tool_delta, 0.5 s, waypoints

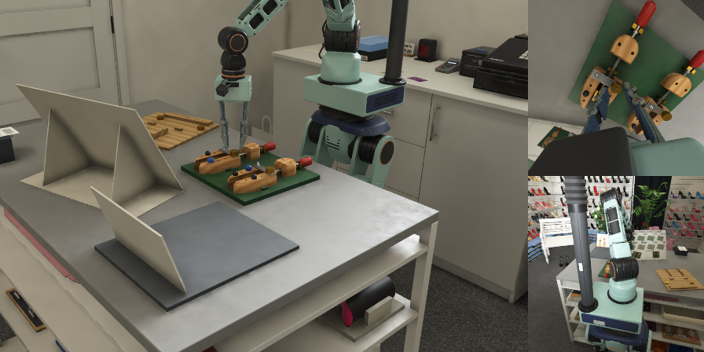R -80 547 1497, 0 100 0, 100 0 -6, 33. Base. Camera 638, 0 40 92, 100 -1 0

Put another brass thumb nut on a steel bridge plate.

R567449477500500450504 B500500500
